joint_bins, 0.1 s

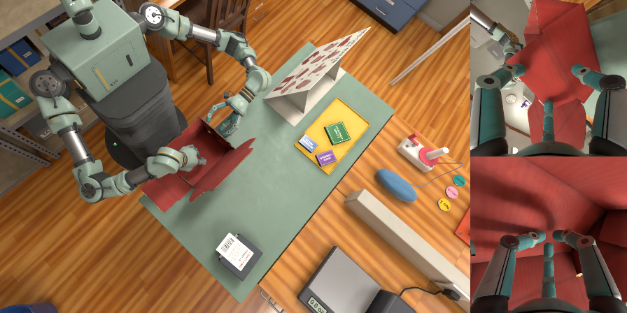R joints 69 24 -58 99 -132 106 130, 514 -8 882, 5 47 -88, 9 88 47, 15, tips 0 -14 145, 14 8 147, -14 8 146. L joints 55 46 -40 96 -85 85 103, 503 125 967, 0 -92 -39, 0 39 -92, 84, tips 0 49 147, 42 -24 147, -45 -26 146. Torso joints 267. Base. Camera 762 -199 1919, -13 28 -95, 73 68 10

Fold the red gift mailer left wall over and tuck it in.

128 128 128 128 128 128 128 50 128 128 128 128 128 128 128 128 128 133 128 123 130 122 130 134 170 128 129 128 129 128 128 127 127 128 128 128 128 128
